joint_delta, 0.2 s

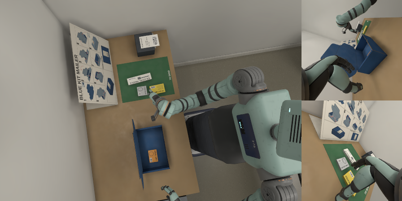R joints 27 0 -2 111 35 -164 130, 450 -264 98, 0 1 -100, 35 -94 -1, 81, tips 13 -9 104, 18 85 106, 3 88 106. L joints 18 33 4 113 97 -88 -33, 474 225 143, 47 -16 -87, -22 93 -29, 40, tips 13 -13 105, 18 -65 105, 3 -66 105. Torso joints 313. Base. Camera 516 -92 1209, -5 -15 -99, -98 18 2

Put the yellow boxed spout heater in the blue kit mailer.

R472486555513423527486500t500499500i500502500m500500500 L500500500500499500500499t500500500i500500500m500501500 B500500500
